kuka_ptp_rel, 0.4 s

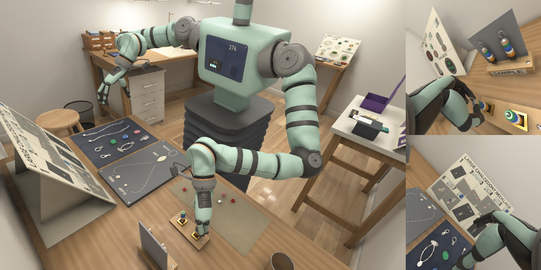R joints 43 66 -37 136 80 -108 103, 414 -217 219, 0 0 -100, 100 0 0, 81, tips 13 -10 103, 18 89 104, 3 90 105. L joints 30 41 -38 104 57 -128 141, 468 286 55, 0 0 -100, -58 -81 0, 4, tips 14 -26 90, 15 -49 92, 6 -36 62. Torso joints 302. Base. Camera 727 472 582, -63 -52 -57, -69 72 10

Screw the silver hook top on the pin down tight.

R: PTP_REL {A1 -0.09, A2 -0.02, A3 0.00, A4 -0.05, A5 -0.11, A6 0.09, A7 -0.10}
L: PTP_REL {A1 -0.13, A2 15.69, A3 -7.25, A4 5.62, A5 -9.53, A6 41.18, A7 -40.95}
L: GRIP(0.0)
L: SET_thumb({thumb_x 1.0, thumb_y -6.1, thumb_z -2.6})
L: SET_index({index_x 1.1, index_y 4.4, index_z -2.4})
L: SET_middle({middle_x 0.0, middle_y -0.1, middle_z -4.1})
